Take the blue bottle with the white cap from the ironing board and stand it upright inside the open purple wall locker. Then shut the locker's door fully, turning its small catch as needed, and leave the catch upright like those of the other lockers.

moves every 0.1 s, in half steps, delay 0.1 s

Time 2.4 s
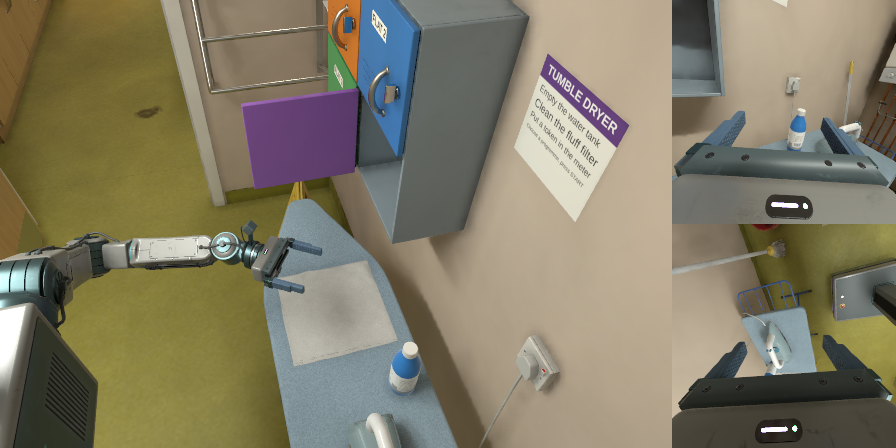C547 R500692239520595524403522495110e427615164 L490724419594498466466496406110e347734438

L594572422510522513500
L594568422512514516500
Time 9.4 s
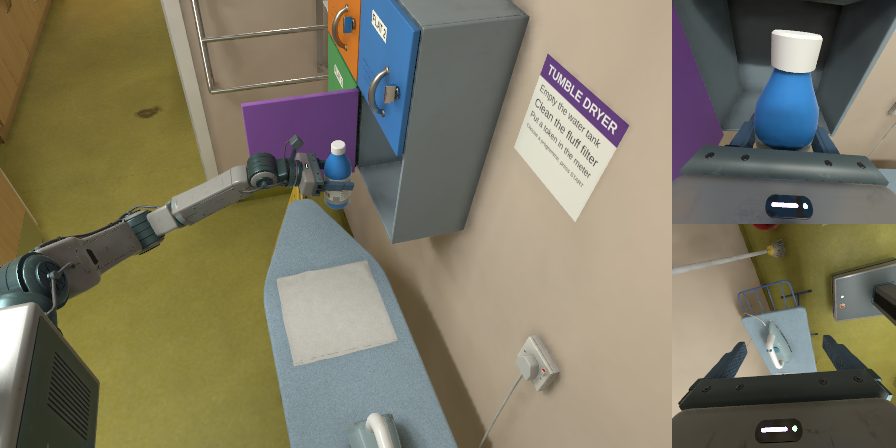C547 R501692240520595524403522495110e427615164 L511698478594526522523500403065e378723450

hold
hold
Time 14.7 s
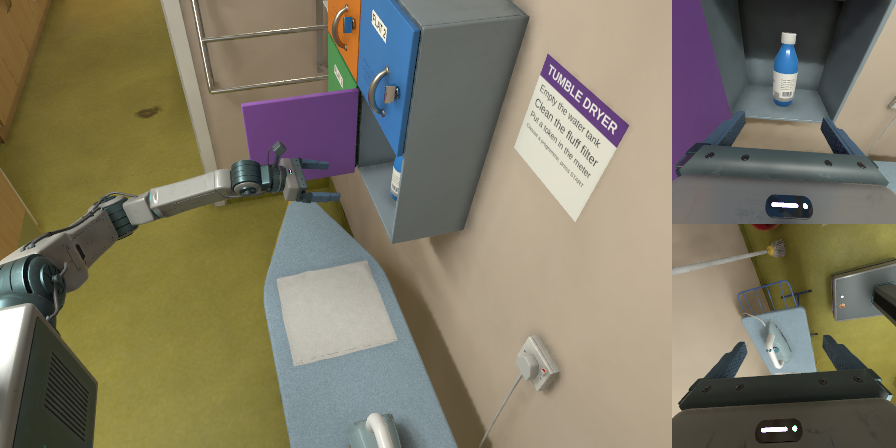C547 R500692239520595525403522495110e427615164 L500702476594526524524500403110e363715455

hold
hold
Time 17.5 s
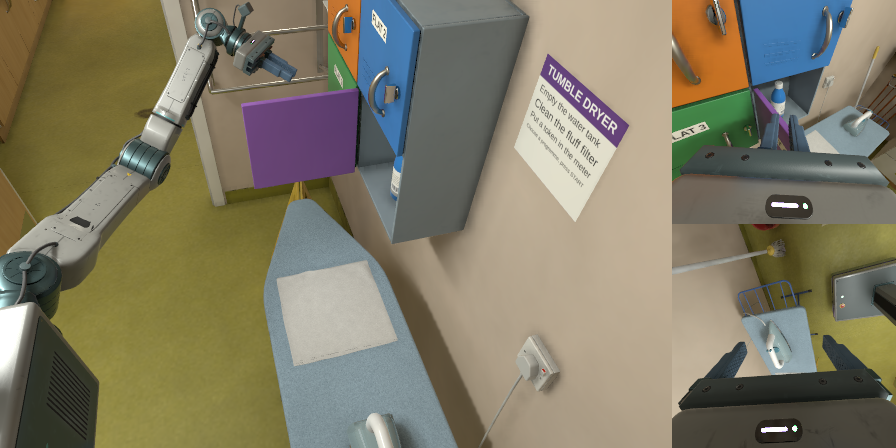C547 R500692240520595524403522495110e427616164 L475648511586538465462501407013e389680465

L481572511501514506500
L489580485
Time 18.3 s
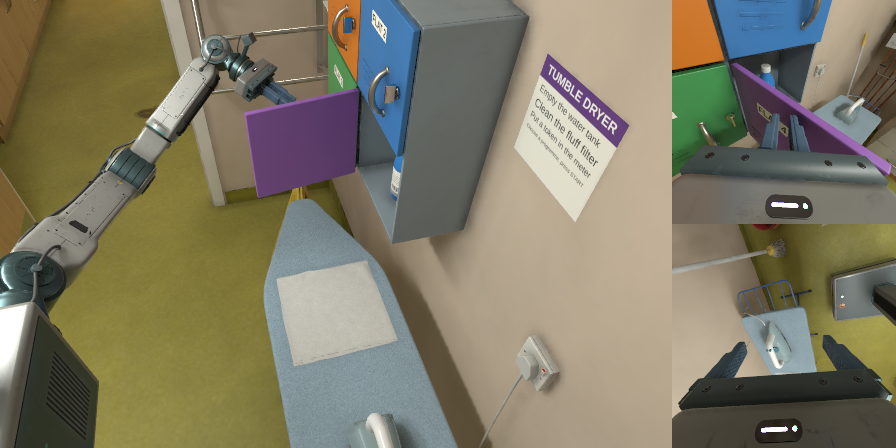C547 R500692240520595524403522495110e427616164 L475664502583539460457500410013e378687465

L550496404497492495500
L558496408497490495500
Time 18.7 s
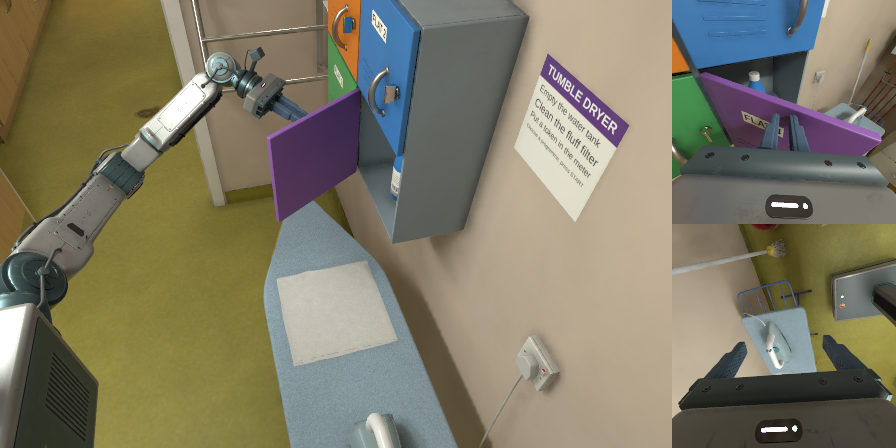C547 R500692239520595524403522495110e427615164 L484664486586537464461500408013e371690465

L581496432499492494500
L587494440499492494500
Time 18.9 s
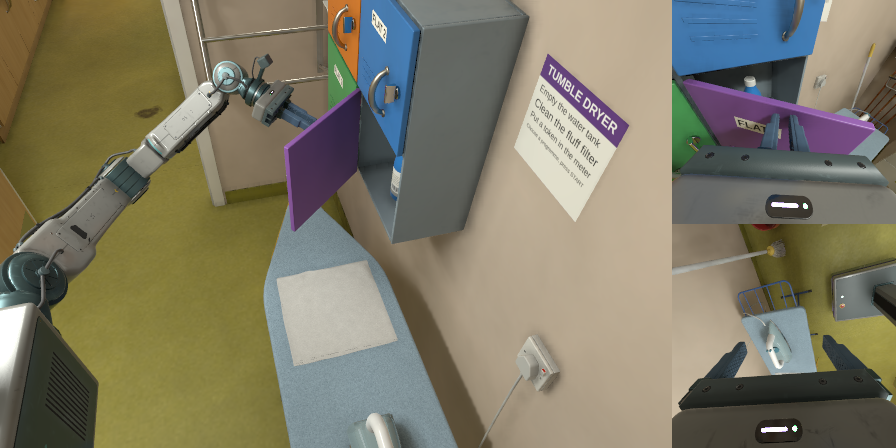C547 R500692239520595524403522495110e427615164 L490664480587535466464500407013e373693464

L590494448499492494500
L591496458499490494500
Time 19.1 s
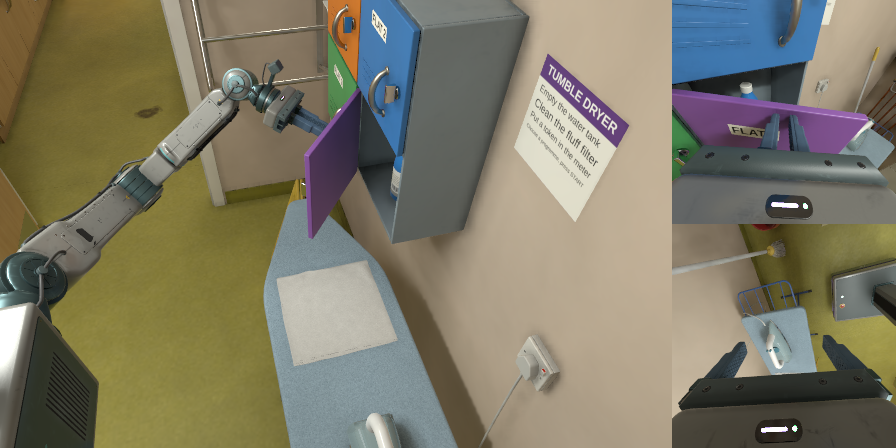C547 R500692239520595524403522495110e427615164 L497664476589534468466500406013e380698462

L590496468499490494500
L586496477497490495500
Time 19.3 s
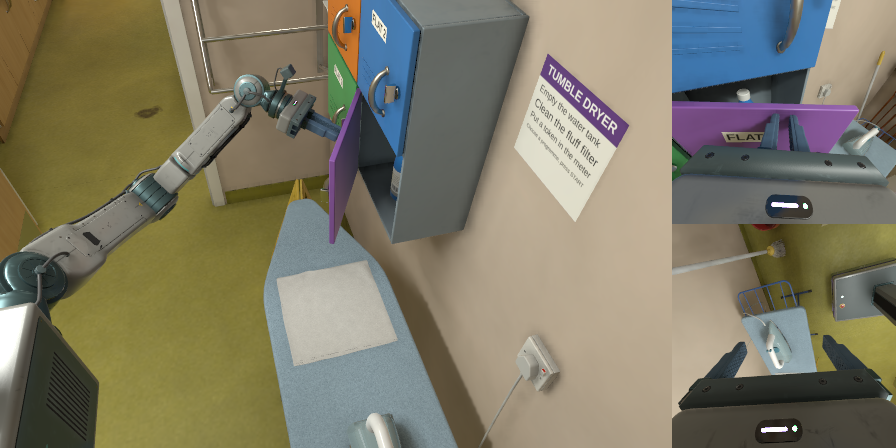C547 R500692239520595524403522495110e427615164 L505664472590532470468500405013e389702459

L577496485498492497500
L568496493498494497500
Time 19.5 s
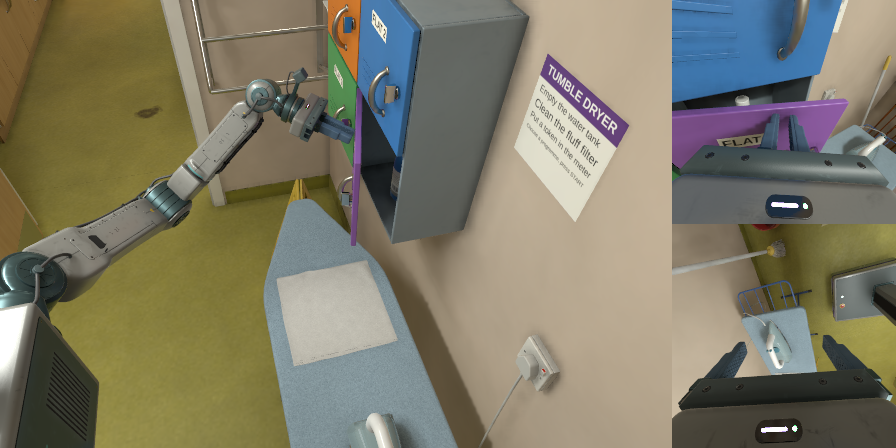C547 R500692239520595524403522495110e427616164 L512664471591531472471500404013e398704456

L557496499
L546498503
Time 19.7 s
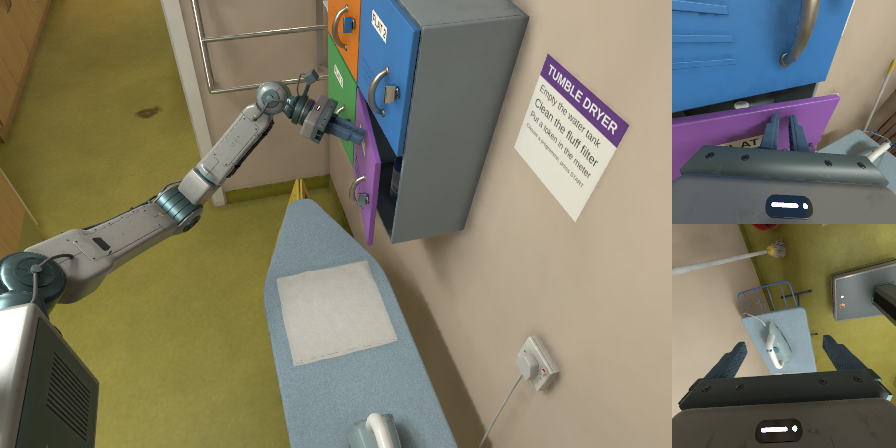C547 R500692239520595525403522495110e427616164 L518664470592530473472500404013e405705453

L530498503
L515498503
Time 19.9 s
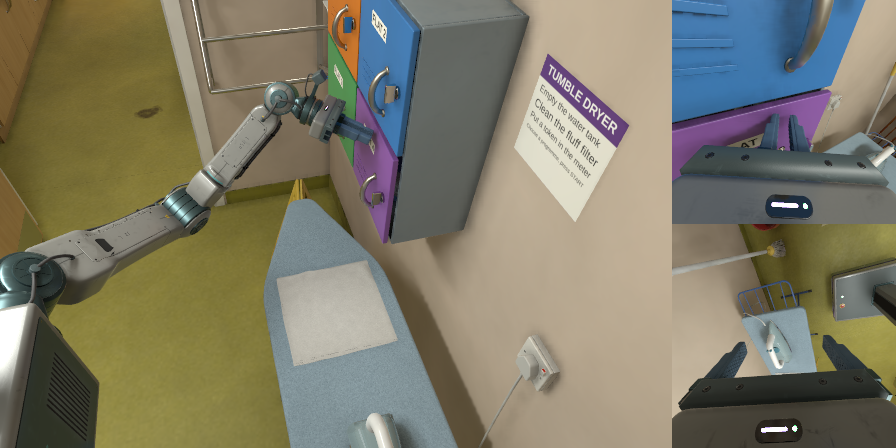C547 R500692239520595525403522495110e427616164 L522664470592529474473499404013e410705451

hold
hold
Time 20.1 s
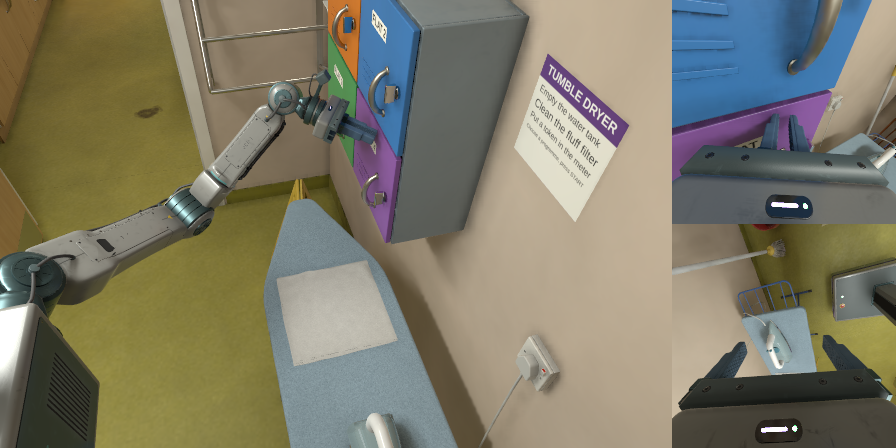C547 R500692239520595525403522495110e427616164 L524664471592529474473500404013e412705450

L497496499
hold
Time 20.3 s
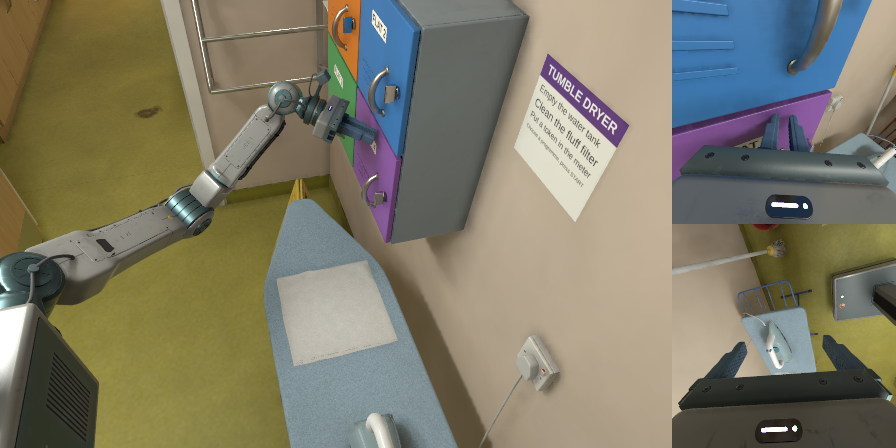C547 R500692239520595525403522495110e427616164 L523664471592529474473500404013e412705450

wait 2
L499498498
L502498499
hold
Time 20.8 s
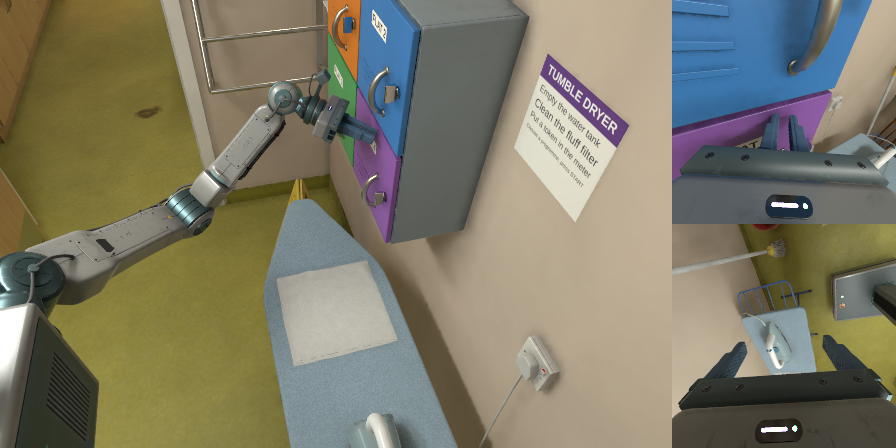C547 R500692239520595525403522495110e427616164 L524664471592529474473500404013e412705450

hold
hold
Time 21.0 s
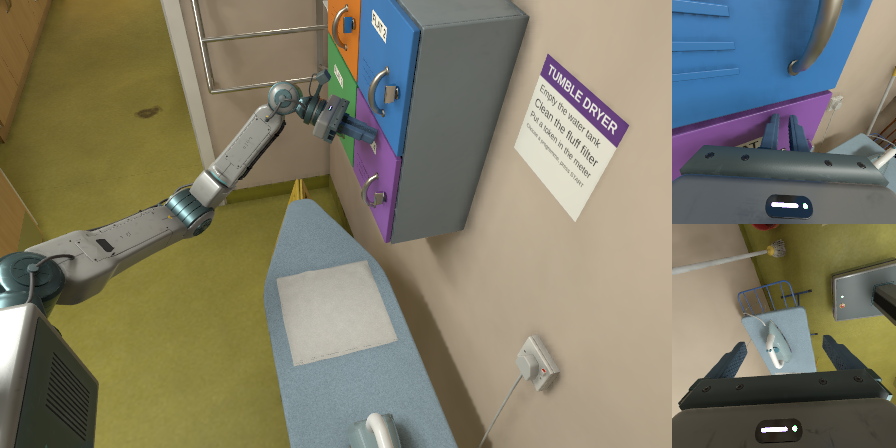C547 R500692239520595525403522495110e427616164 L524664471592529474473500404013e413705450

L474500492
L445500486500500500540
L410508488502500499540
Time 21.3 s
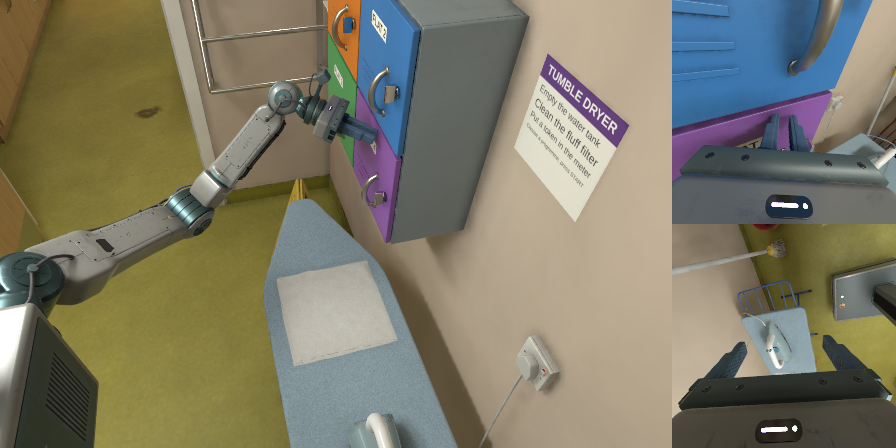C547 R500692239520595525403522495110e427616164 L523664471592529474473500404013e412705450

L388516494502500499540
L380528505500500500540
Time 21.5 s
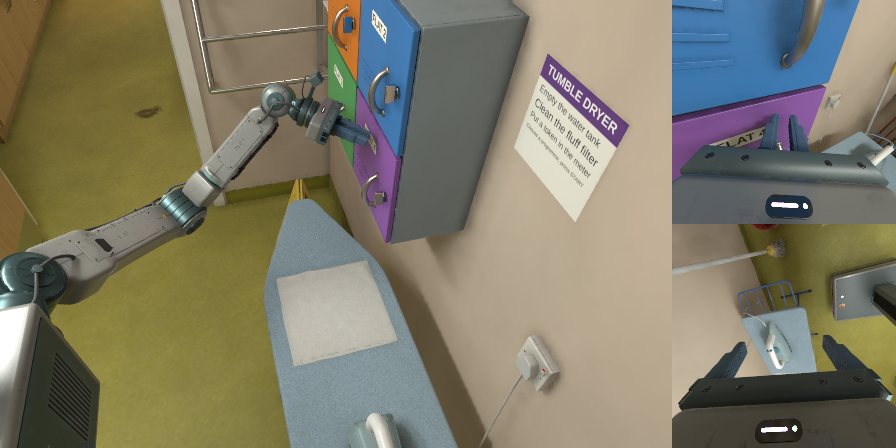C547 R501692239520595525403522495110e427616164 L518665469592529474473500404013e404706453

L386536515500500500540
L404538519500500500540
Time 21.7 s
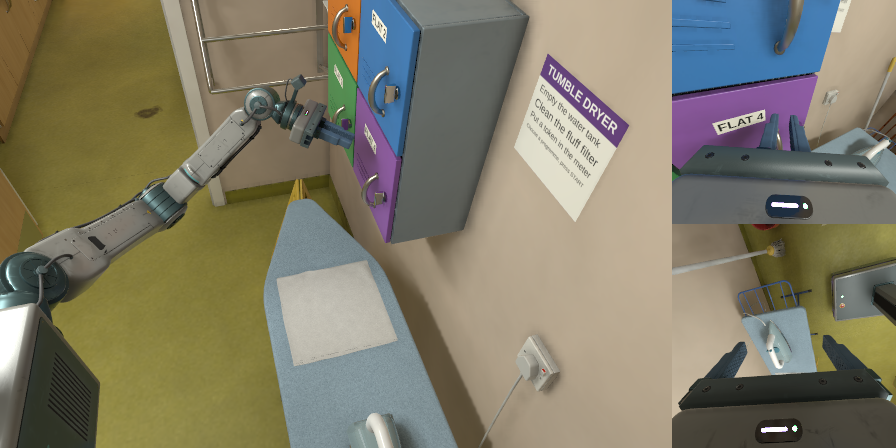C547 R500692239520595525403522495110e427616163 L508667470592529475473500404025e390706457

L427532517500502500540
L457520509500502500540
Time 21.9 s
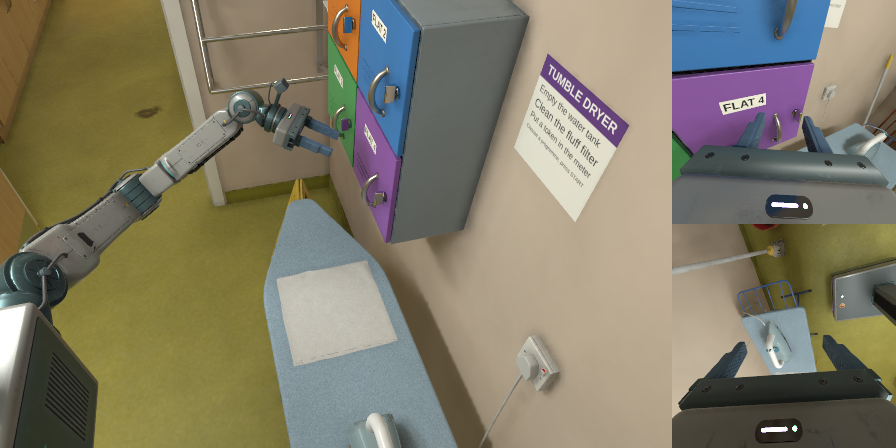C547 R500692239520595525403522495110e427616163 L499670471592529475474500404053e375701461

L479508503500502500540
L493500500500500500538
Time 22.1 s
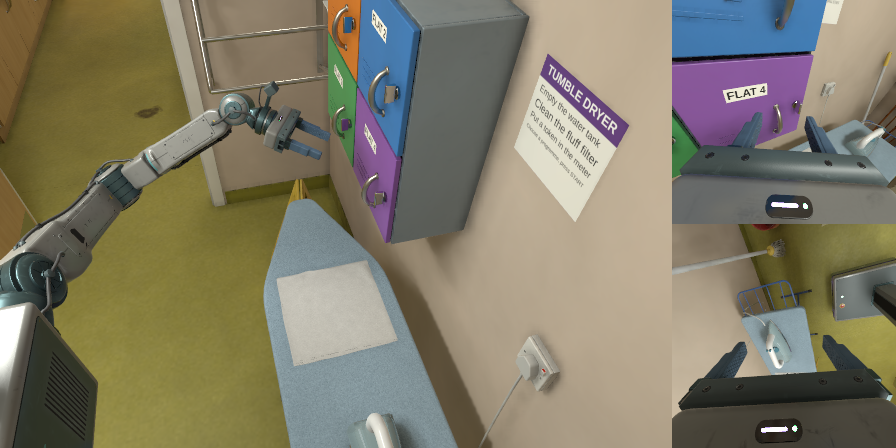C547 R500692239520595524403522495110e427616164 L495672473592529474473500404072e366696463

hold
hold
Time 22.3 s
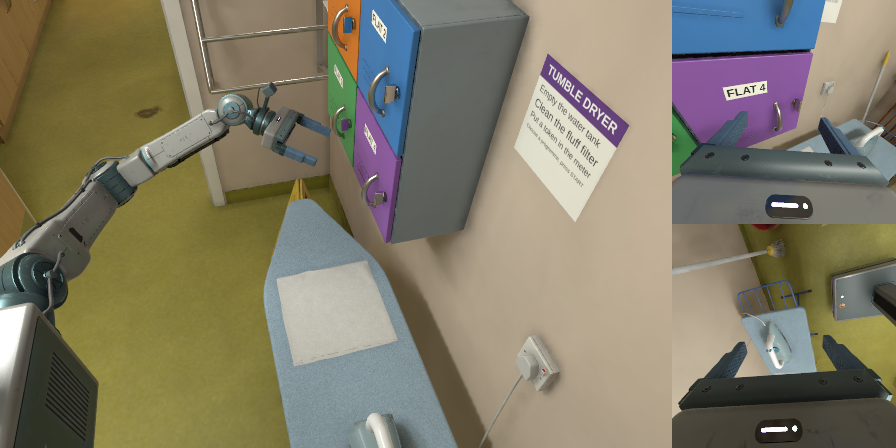C547 R500692239520595524403522495110e427615164 L494673473592529474473500404110e365695464

hold
hold
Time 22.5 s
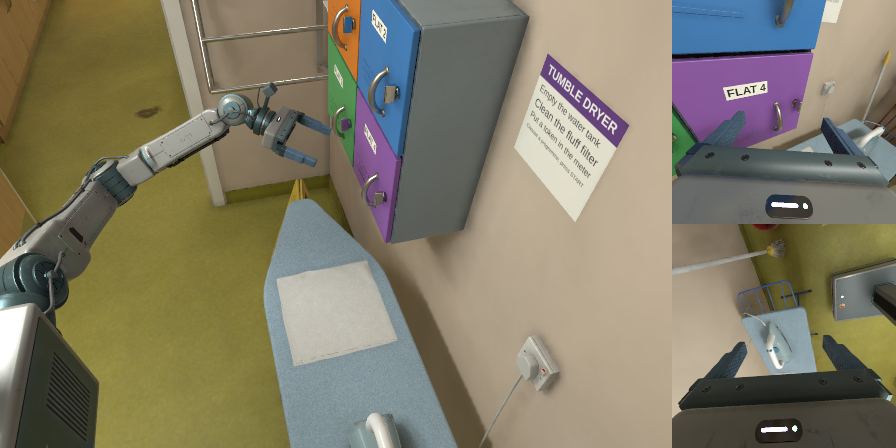C547 R500692239520595524403522495110e427615164 L494673473592529474473500404110e364695464

hold
hold
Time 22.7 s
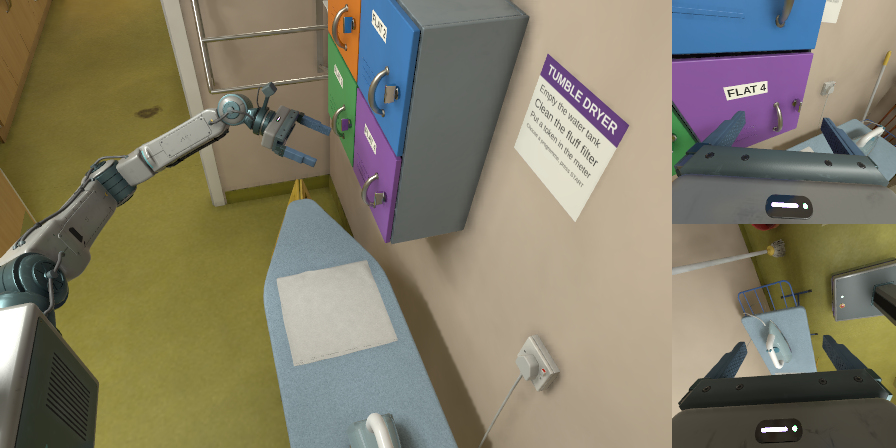C547 R500692239520595524403522495110e427615164 L494673473592529474473500404110e364695464

hold
hold
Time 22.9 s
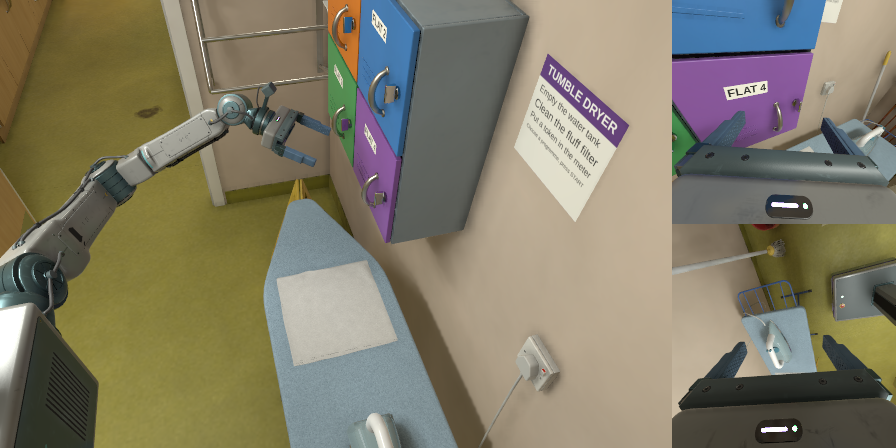C547 R500692239520595525403522495110e427615164 L494673473592529474473500404110e364695464

hold
hold
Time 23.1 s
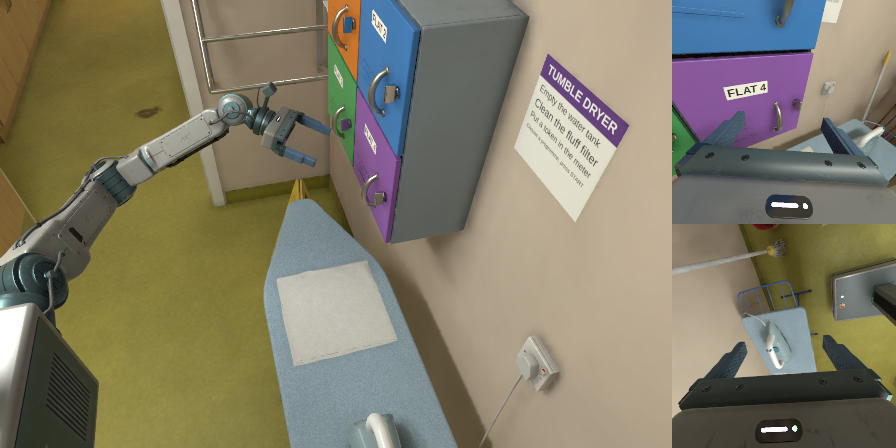C547 R500692239520595525403522495110e427615164 L494673473592529474473500404110e364695464

hold
hold
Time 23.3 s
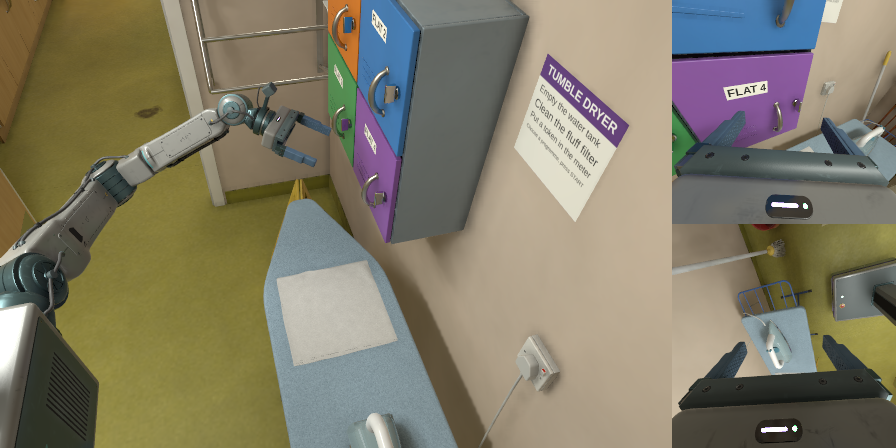C547 R500692239520595524403522495110e427615164 L494673473592529474473500404110e364695464

hold
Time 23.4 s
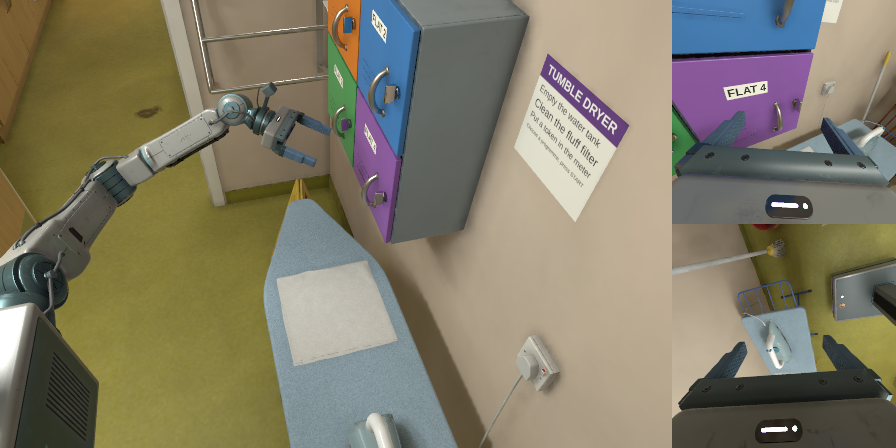C547 R500692239520595524403522495110e427615164 L494673473592529474473500404110e364695464

hold
hold
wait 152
done
